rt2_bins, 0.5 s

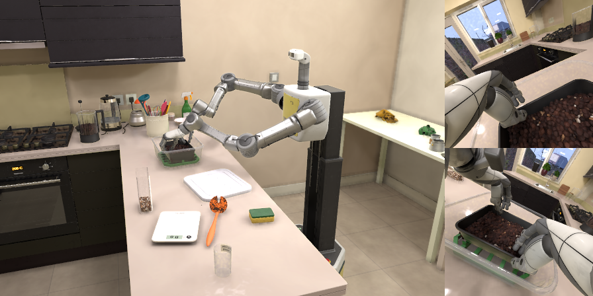R 705 -218 84, 0 23 -97, 99 14 3, 16, tips 16 35 134, 25 67 135, 7 67 136, -11 67 131. L 833 -87 88, 23 -22 -95, -97 -11 -21, 16, tips 16 -34 134, 25 -66 135, 6 -67 135, -11 -67 131. Base. Camera 980 1879 791, -22 -92 -34, -97 24 -2

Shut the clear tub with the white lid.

0 127 128 185 128 128 128 215 128 128 128 128 128 128 128 128 128 128 128 128 128 128 184 128 128 128 216 128 128 128 128 128 128 128 128 128 128 128 128 128 128 128
